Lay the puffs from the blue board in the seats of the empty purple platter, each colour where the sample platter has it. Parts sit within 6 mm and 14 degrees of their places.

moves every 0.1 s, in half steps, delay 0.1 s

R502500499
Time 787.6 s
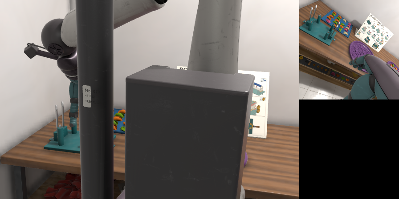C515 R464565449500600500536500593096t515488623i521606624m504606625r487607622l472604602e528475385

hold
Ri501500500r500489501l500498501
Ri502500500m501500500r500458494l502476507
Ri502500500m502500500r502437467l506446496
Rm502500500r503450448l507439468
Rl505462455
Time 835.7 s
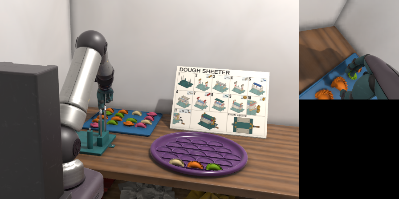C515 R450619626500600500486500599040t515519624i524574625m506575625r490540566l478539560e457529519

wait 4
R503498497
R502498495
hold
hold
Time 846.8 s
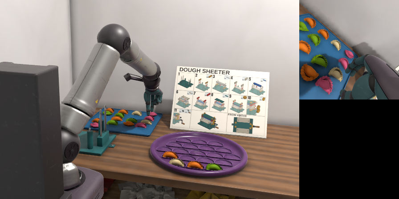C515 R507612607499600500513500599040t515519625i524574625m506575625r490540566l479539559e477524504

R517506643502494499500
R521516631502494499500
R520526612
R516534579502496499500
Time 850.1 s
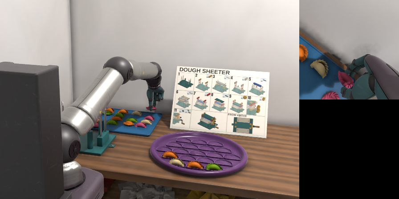C515 R509617637500600500520500598030t515525624i523570626m506570625r490541561l479540555e477552528

R474470401500578500500
R482480394500580500500
R488488392500580500500
R494492391500580500500
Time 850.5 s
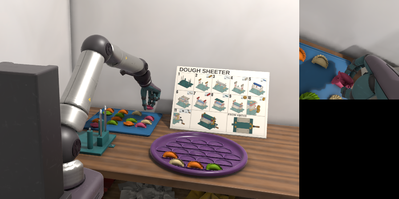C515 R505613622500600500557500582029t515525624i523569626m506570625r491541561l479540555e460533521

R500494391500582500500
R509496392499582498500t499503500i500497499
R516498392497582499500
R523498394497580499500
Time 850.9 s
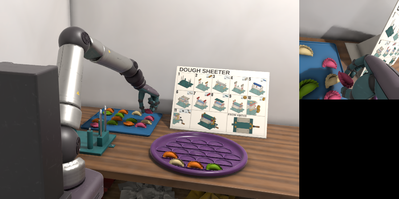C515 R505612605500600501586500550029t515525624i524569625m506569625r491541561l479540555e443527517

R530498395497580499500
R535498398497580499500t501505499m500498500
R537500399498580501500
R542500401498580501500
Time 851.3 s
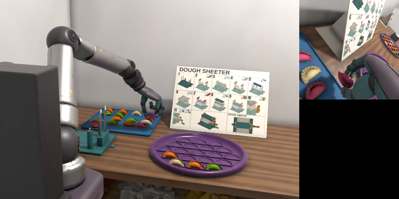C515 R509612589500600500600500510029t514525624i524569625m506569625r491541561l479540555e434527517

R547500402500580500500
R550500405499580498500
R550500405498580501500
R553498406498580501500
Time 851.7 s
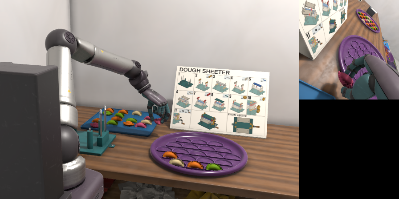C515 R516612574500600501594500467028t514526624i524569625m506569625r491541561l479540555e432529519

R553500406498580501500
R555498407500580500500
R555500405498580501500
R555498407500578500500
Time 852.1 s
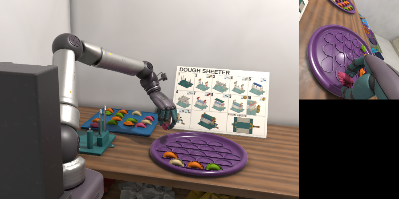C515 R524612560500600500572500430028t514526624i524569625m506569625r491541561l479540555e436533523

R555500405500578500500
R552500404500578500500
R549502403500580500500
R547506402499580503500
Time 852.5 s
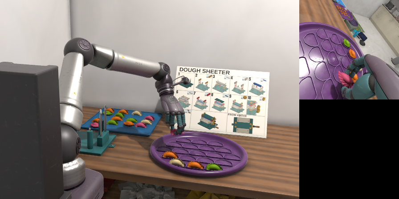C515 R533612545501600500537500407028t515526624i524569625m506569625r491541561l479540555e445536526

R544512405501578502500
R537524410501572502500
R530532419500564500500
R520540439500546500500
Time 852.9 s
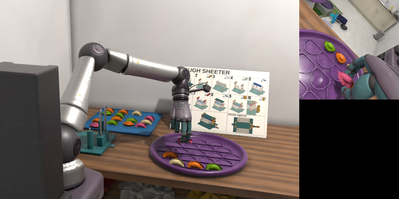C515 R539614531500600501496501400028t515526624i524569625m506569625r491541561l479540555e456540528

R513542459500530500500
R505532479
hold
hold
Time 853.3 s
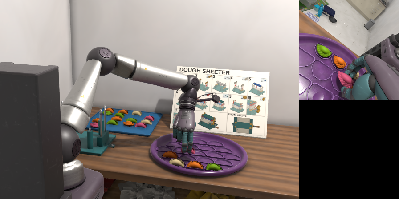C515 R541620525500600500479500402028t515526624i524569625m506569625r491541561l479540555e463544529

hold
hold
R502514499500504500500
R502526499500506500500
R502534499
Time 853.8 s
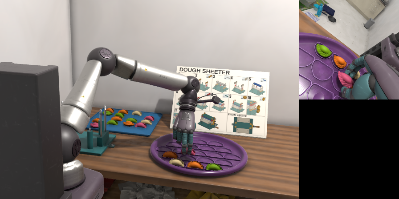C515 R542622525500600500478500402028t515526624i524569625m506569625r491541561l479540555e463544529

R502530499500504500500
R500520500
hold
hold
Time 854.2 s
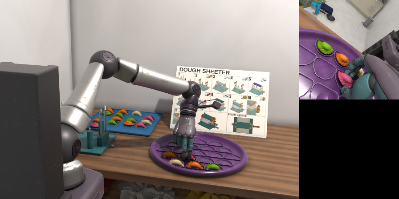C515 R542626525500600500476500403028t515526624i524569625m506569625r491541561l479540555e465547530

R499500498
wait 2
Rt501502500i500499500m500499500
Rt500501500i500501500m500500501
Rt500498500i500502500m500502500
Rt500496500i500505500m500505500
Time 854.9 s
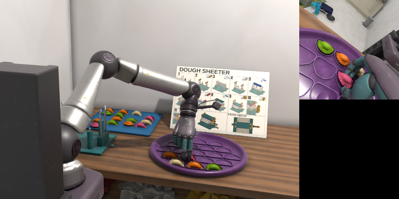C515 R542626525500600500476500403029t515525625i524569625m506569626r491541561l479540555e465547530

Rt500495500i500505500
hold
Ri500505501m500503500
Ri500501500m500503500
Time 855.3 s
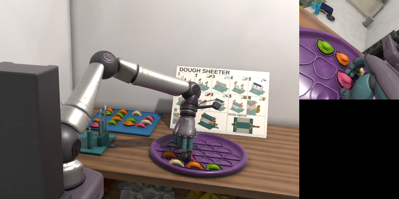C515 R542626525500600500476500403037t515521624i524573625m506572625r491541561l479540555e465547530

Rm500504500
hold
R499492498m500501500
R499480498m500499500
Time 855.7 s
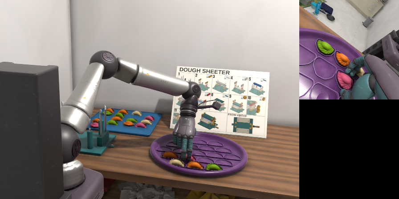C515 R542626525500600500476500403040t514520624i524574625m506576625r491541561l479540555e465547530

R497460503500494500500r500500501l500500501
R494440513500486500500r500500502l500500502
R486432533500470500500t500499500m500499500l500499503
R477436553500450500500r500500502
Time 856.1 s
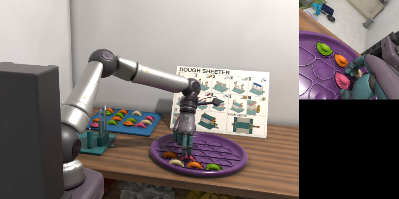C515 R542622525500600500478500402040t515520625i524574625m506575625r491541562l478540556e464545529

R467450572500434500500i500501500r500500502l501499502
R459464585500426500500
R453478592500422500500r499500502
R449488593499422498500l500500501
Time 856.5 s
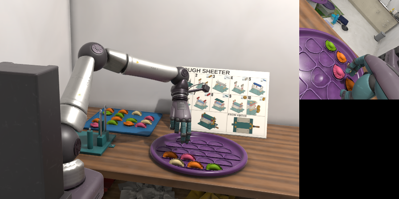C515 R538613535500600500508500400040t514519625i524574625m506574625r491541564l479539559e454539528

R447494592499422498500
R444498591500422500500r500500501
R444498591500422500500
R442498592500422500500
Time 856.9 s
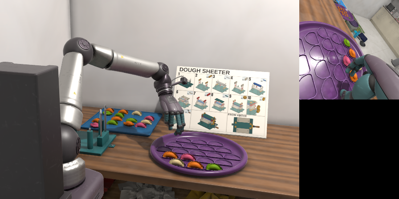C515 R530612550500600500548500412040t514519624i524575625m506574625r490541566l479539560e443536526

R442498592502422499500
R444498591502422499500
R447500592502422499500
R447498594500422500500
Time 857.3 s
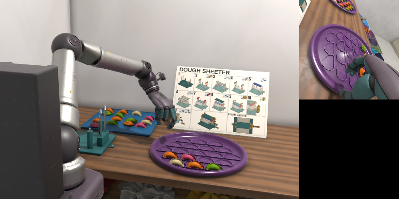C515 R521612564500600500580500440040t514519625i524575625m506574625r490540566l479539560e435532522

R450500595500422500500
R452498595500420500500
R457498597502420499500
R459498598502420499500
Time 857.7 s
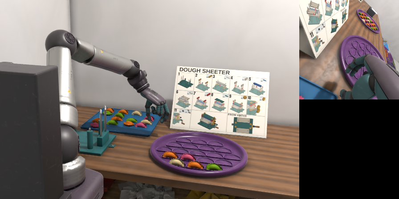C515 R513612579500600499598500478040t514519625i524575625m506574625r490540566l479539560e432529519

R466498600502422499500
R473498601502422499500
R480498603503422501500
R487500605503422501500
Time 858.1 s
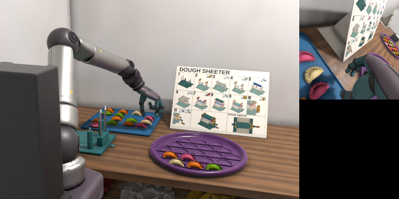C515 R507612595500600499598500521040t514519625i524575625m506574625r490540566l479539560e434528518

R495502606503422501500
R503506606502422499500
R510512601502426499500
R514520591502432499500
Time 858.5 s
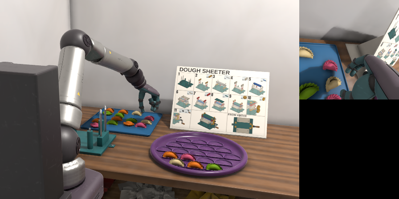C515 R505613612500600499581500559040t514519625i524575625m506574625r490540566l479539560e446530520

R516528573503446501500
R515534552503462501500
R514532531
R507522514501490502500
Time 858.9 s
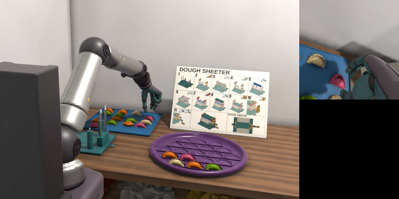C515 R507616625501600499558500582040t514519625i524575625m506574625r490540566l479539560e459536524

R504510505
hold
hold
hold
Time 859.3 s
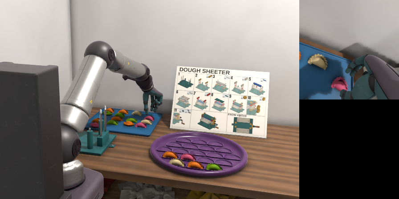C515 R508619627500600500554500584040t514519625i524575625m506574625r490540566l479539560e462539525

hold
hold
R501498497
R503498497
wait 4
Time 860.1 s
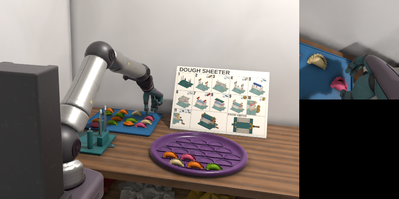C515 R508619627500600500554500584040t514519625i524575625m506574625r490540566l479539560e462539525

R499518498
R499536498
R499544498
R499538498
R499522498502498499500
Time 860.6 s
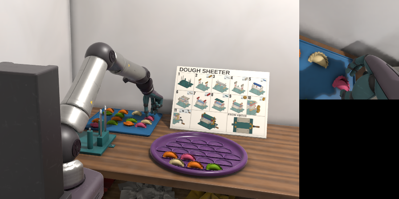C515 R508623627500600499554501584040t514519625i524575625m506574625r490540566l479539560e463540526

hold
hold
hold
hold
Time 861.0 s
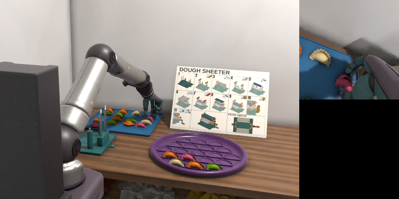C515 R508626627500600500553500585040t514519625i524575625m506574625r490540566l479539560e463541527

Rt501506500i500496500m500495500
hold
Ri500496500m500495500
Rt500505500i500496500m500495500
Rt500499500m500495500
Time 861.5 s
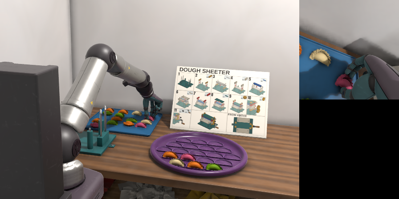C515 R508626627500600500553500585031t515524625i524571625m506570625r490540566l479539560e463541527

Rt500501499i500501500m500500499
Rt500505499i500501500m500499499r500500498l500500498
Rt500507499i499500500r500500497
R501492497t500505499i500499500l501500497
